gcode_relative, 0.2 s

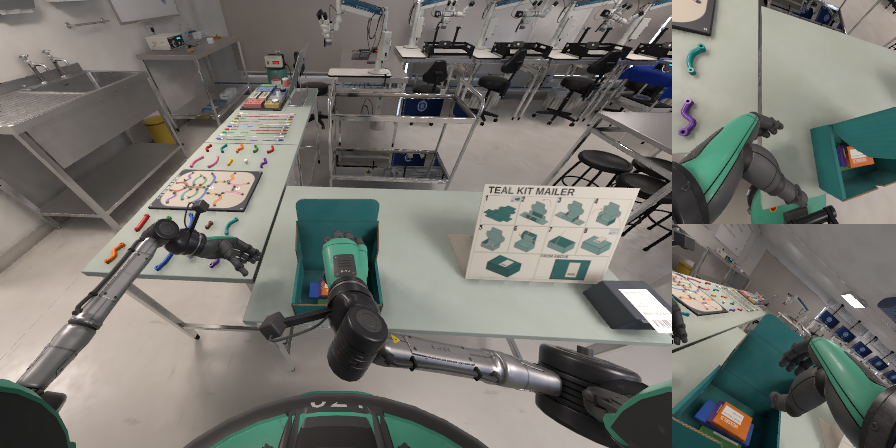R 356 5 1032, 50 4 -86, 86 6 50, 41, tips 15 19 124, 21 75 125, 4 75 125, -13 75 121, -28 77 109. L 447 238 892, -33 -75 -57, -84 -4 54, 96, tips 15 12 123, 21 -106 124, 4 -106 125, -13 -107 122, -28 -104 102. Base. Head 0 45. Camera 91 0 1426, 69 0 -73, 0 -100 0

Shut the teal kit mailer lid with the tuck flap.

T1 G91 G1 X36.1 Y4.3 Z26.8 A-0.1 B2.5 C-0.1 S41.8
T2 G91 G1 X13.7 Y-7.0 Z-2.2 A-3.6 B5.6 C2.8 S96.0
